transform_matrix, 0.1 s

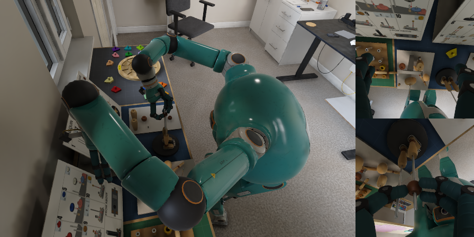R 372 35 196, -37 13 -92, -37 -93 2, 15, tips 0 -18 130, 12 14 131, -12 14 130. L 499 322 289, 0 0 -100, 36 -93 0, 126, tips 0 75 145, 12 -74 147, -12 -74 147. Base. Camera 258 621 822, 7 -68 -73, -99 -14 4
right matrix: 0.852 -0.365 -0.374 0.372 -0.344 -0.931 0.125 0.035 -0.394 0.022 -0.919 0.196; gripper: 0.015; thumb: 0.000 -0.018 0.130; index: 0.012 0.014 0.131; middle: -0.012 0.014 0.130
left matrix: 0.934 0.357 0.002 0.499 0.357 -0.934 0.002 0.322 0.003 -0.001 -1.000 0.289; gripper: 0.126; thumb: 0.000 0.075 0.145; index: 0.012 -0.074 0.147; middle: -0.012 -0.074 0.147
base: 0.000 0.000 0.000

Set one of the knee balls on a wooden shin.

right matrix: 0.853 -0.365 -0.373 0.371 -0.340 -0.931 0.133 0.035 -0.395 0.013 -0.918 0.152; gripper: 0.000; thumb: 0.000 -0.015 0.129; index: 0.012 0.011 0.130; middle: -0.012 0.012 0.129
left matrix: 0.934 0.357 0.001 0.499 0.357 -0.934 0.003 0.322 0.002 -0.002 -1.000 0.289
